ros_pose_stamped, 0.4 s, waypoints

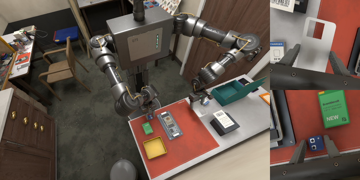R 387 -79 15, 36 0 -93, 1 -100 0, 46. L 470 245 104, 32 0 -95, 1 -100 0, 75. Base. Camera 744 -252 940, -57 13 -81, 35 93 -9
right_pose: {position: {x: 0.3873, y: -0.0795, z: 0.0149}, orientation: {x: 0.983, y: 0.006, z: 0.183, w: 0.000}}
right_gripper: {position: 0.0458}
left_pose: {position: {x: 0.4697, y: 0.2455, z: 0.1043}, orientation: {x: -0.987, y: -0.005, z: -0.161, w: 0.001}}
left_gripper: {position: 0.0751}
base: {forward: 0.0000, left: 0.0000, turn_left: 0.000}

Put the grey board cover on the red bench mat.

right_pose: {position: {x: 0.3876, y: -0.0791, z: 0.0267}, orientation: {x: 0.983, y: 0.006, z: 0.183, w: 0.000}}
left_pose: {position: {x: 0.4699, y: 0.2458, z: 0.1041}, orientation: {x: -0.987, y: -0.006, z: -0.161, w: 0.001}}
left_gripper: {position: 0.0640}
